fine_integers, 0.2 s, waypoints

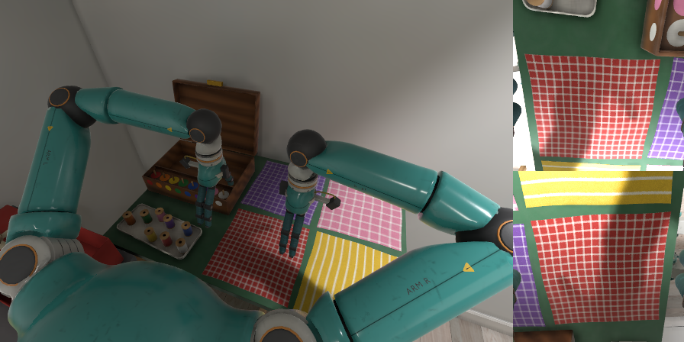R 377 -194 953, 0 0 -100, -100 8 0, 126, tips 0 -75 146, 12 74 147, -12 74 147. L 395 23 955, 1 1 -100, 100 -8 1, 126, tips 0 75 145, 12 -74 147, -12 -74 147. Base. Camera -5 -226 1479, 70 24 -68, 30 -95 -3
37693,-19425,95265,-21284,23101,-7,12610,0,-7495,14556,1152,7368,14672,-1151,7368,14672,39543,2299,95456,-23100,-21287,-171,12610,0,7514,14544,1152,-7406,14654,-1152,-7407,14654,0,0,0

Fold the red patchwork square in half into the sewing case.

37695,-19437,95258,-21280,23103,0,12610,0,-7095,14556,1152,6968,14672,-1151,6968,14672,39569,2321,95453,-23110,-21296,-170,12610,0,7114,14544,1152,-7006,14654,-1151,-7007,14654,-16,-16,1
